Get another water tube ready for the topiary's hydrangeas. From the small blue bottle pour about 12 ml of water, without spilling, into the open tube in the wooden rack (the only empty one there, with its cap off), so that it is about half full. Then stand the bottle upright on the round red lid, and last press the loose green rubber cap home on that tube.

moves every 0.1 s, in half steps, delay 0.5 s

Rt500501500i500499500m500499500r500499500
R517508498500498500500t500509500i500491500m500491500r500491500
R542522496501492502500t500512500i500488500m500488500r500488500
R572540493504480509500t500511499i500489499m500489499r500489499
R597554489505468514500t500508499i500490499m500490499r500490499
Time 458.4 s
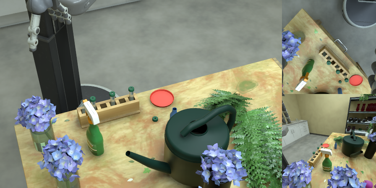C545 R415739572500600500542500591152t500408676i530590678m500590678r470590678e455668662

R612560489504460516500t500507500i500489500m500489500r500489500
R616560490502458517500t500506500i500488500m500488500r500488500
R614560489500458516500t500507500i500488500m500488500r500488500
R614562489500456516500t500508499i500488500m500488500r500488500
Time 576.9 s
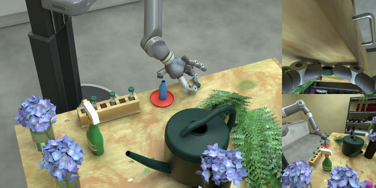C545 R559839605569571485517504599017t500477658i530595676m500517660r470595676e502711673

Ri500510492r500512491
Ri500506495r500507494
Ri500504497r500504496
hold
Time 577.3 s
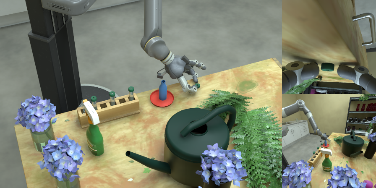C545 R559839605569571485517504599032t500471658i530610668m500526660r470609669e502711673

Ri500501499
R502494500501500502500
R502480500502498509500m500501501
R504472501504496517500i500503497m500500501
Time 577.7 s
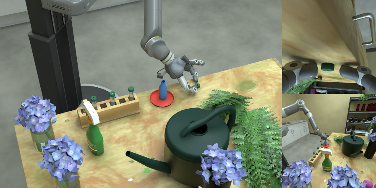C545 R559839605569571486517504599034t500470658i530623659m500528660r470623659e502711673

R506480500505494528500
R506490500506494532500m500499500
R507496498506494532500e507502514
R507496498506494534500
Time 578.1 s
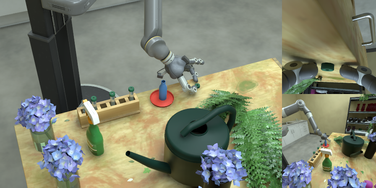C545 R559838605568572486516503599035t500470658i530622659m500528660r470624657e501709673

R504498499506494534500e527536532
R499502496504494532500e542566548
R499502498503496528500e551594566
R502500500502496525500e548610565
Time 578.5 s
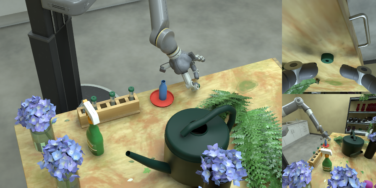C545 R560835605555583491512503599035t500470658i530622659m500528661r470624657e499704674

R503500503502494525500e536620552
R504500501502494525500e525622531
R502504500502494525500e514610510
R501506502502494523500e505582495
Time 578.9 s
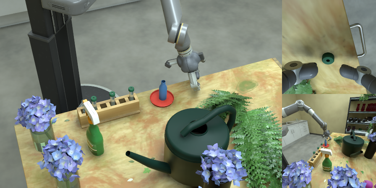C545 R560835604533594497507501600034t500470658i530622659m500528661r470624657e505713681

R500504502502496517500e501550488
R498502500502498509500
hold
hold
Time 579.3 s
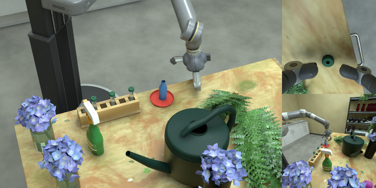C545 R560834605513599499503501600034t500470658i530622659m500528661r470624657e514738693

hold
hold
hold
hold
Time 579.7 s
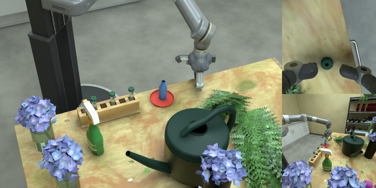C545 R560835605500600500500500600034t500470658i530622659m500528661r470624657e514750691

hold
R501506496
R501514494e497518495
R501518496e499524498
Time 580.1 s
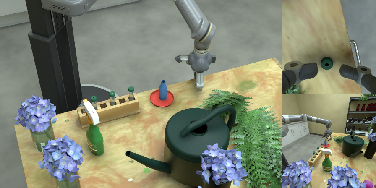C545 R560835605500600500500500600034t500470658i530622659m500528661r470624657e514750691

R500518498e498520501
R498516500e500516500
R500510500e500510502
R498510500e500512500
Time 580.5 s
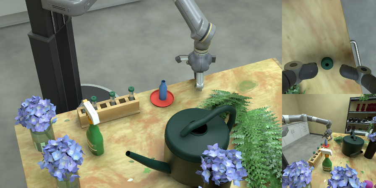C545 R560836605500600500500500600034t500470658i530622659m500528661r470624657e514752690

R500508500
hold
hold
Rt500505500i500502498m500495500
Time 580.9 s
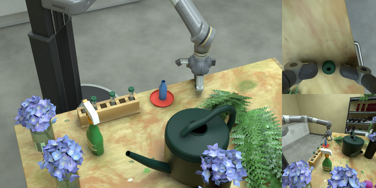C545 R560840604500600500500500600034t500470658i530622659m500528661r470624657e514756690

hold
hold
Ri500503497m500496500
Rt500502501m500496501
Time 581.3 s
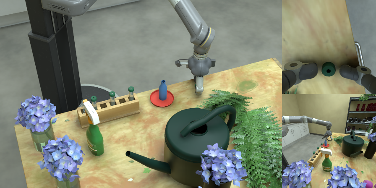C545 R560840604500600500500500600034t500470658i530622659m500527660r470624657e514756690

Rt500503501m500496501
Rt500504500m500496500
Rt500504500m500495500
Rt500500499m500498499r500499501
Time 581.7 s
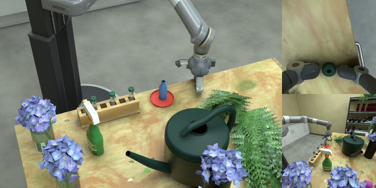C545 R560840604500600500500500600025t500474657i530621660m500523659r470624657e514756690

Rt500500499i500500499m500497498r500496504
Ri500498502r500494505
Rt500502500i500498502m500497499r500492506
Ri500499501r500492506
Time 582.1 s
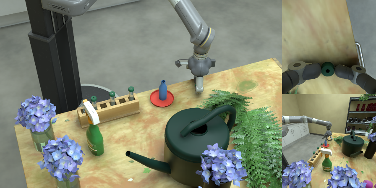C545 R560840604500600500500500600020t500476658i530621661m500519660r470624657e514756690

Ri500499501r500493505
R500502500r500494504
R500494500r500494504
R500484500
